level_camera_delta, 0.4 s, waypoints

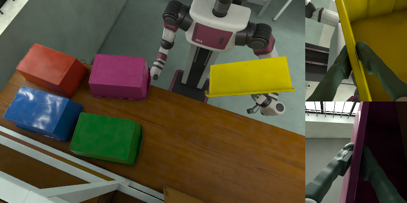R -207 1030 642, -72 -70 -2, -8 11 -99, 1. L 438 909 431, -83 -21 52, -20 -76 -62, 1. Camera 1953, -2 93 36, 100 2 0

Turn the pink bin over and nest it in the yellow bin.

R500500500499500500499 L479497432449494503499
